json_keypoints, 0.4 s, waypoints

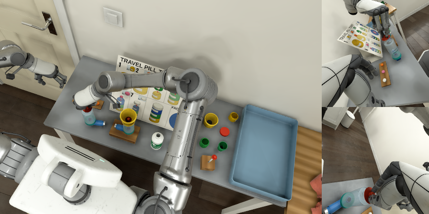R 397 212 1019, 18 20 -96, -71 71 1, 1, tips 16 37 135, 17 61 136, 7 48 70, -11 46 62. L 446 410 996, 0 0 -100, -38 92 0, 62, tips 12 -11 134, 26 -89 135, 7 -90 135, -11 -43 71. Camera -1 -180 2070, 45 8 -89, 36 -93 9
{"right": {"points": [375.6, 188.2, 1134.5, 404.6, 204.5, 1018.8, 390.1, 219.1, 1019.0], "thumb": [16.3, 37.3, 134.6], "index": [17.2, 60.5, 136.0], "middle": [6.9, 47.7, 70.1], "ring": [-10.9, 45.8, 62.3]}, "left": {"points": [445.7, 409.7, 1116.3, 430.3, 447.5, 996.3, 461.7, 372.0, 996.4], "thumb": [12.2, -11.4, 133.6], "index": [25.9, -89.2, 135.0], "middle": [6.7, -89.7, 135.0], "ring": [-10.8, -43.4, 71.4]}}

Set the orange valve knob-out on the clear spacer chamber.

{"right": {"points": [371.9, 196.0, 1128.3, 400.7, 212.4, 1012.6, 386.5, 226.6, 1012.8], "thumb": [15.3, 43.3, 132.6], "index": [18.2, 54.5, 134.0], "middle": [6.9, 47.7, 72.7], "ring": [-10.9, 44.8, 64.3]}, "left": {"points": [445.8, 409.8, 1116.2, 430.3, 447.7, 996.1, 461.8, 371.9, 996.2], "thumb": [12.4, -11.5, 133.6], "index": [26.1, -89.3, 134.8], "middle": [6.6, -89.2, 135.0]}}
